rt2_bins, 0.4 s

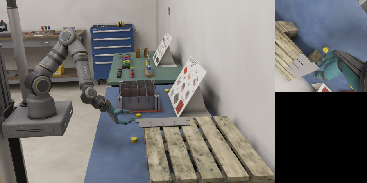R 498 -113 908, 100 -1 0, 0 0 -100, 18, tips 13 24 105, 20 55 105, 5 54 105. Base. Camera 492 -1344 1444, 3 95 -32, 100 -5 -3

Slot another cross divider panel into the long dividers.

0 142 127 120 128 128 128 197 128 128 128 128 128 128 128 128 128 128 128 128
